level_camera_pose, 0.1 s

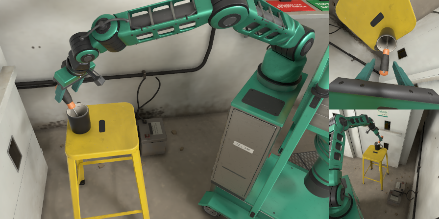R -316 646 762, -41 87 28, -57 0 -82, 65. Camera 1452, 4 68 73, 100 -6 0
R421661441459587528443500418065

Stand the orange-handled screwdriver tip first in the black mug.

R421661441459587528443500418068
